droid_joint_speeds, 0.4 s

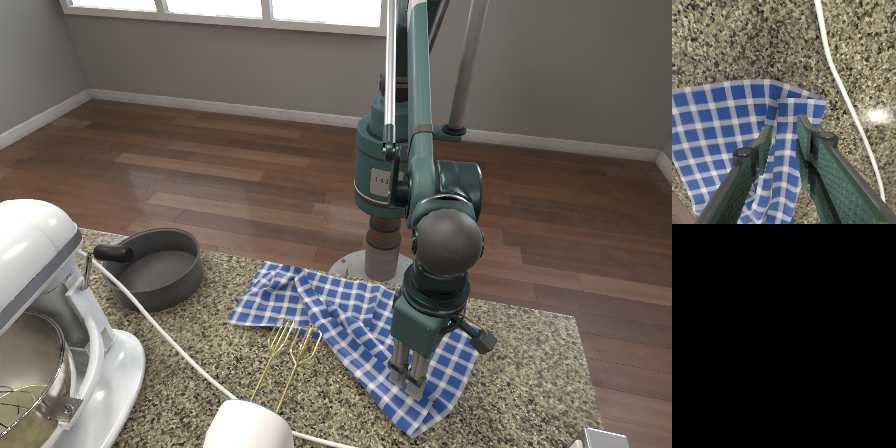R joints -9 48 114 0 91 126, 1052 162 80, -1 -1 -100, 89 -45 -1, 34. Torso joints 169. Camera 1460 120 723, -75 -18 -63, -24 97 0

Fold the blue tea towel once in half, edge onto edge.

[0.00, 0.02, 0.03, 0.00, 0.00, 0.00, 0.79, 0.000]
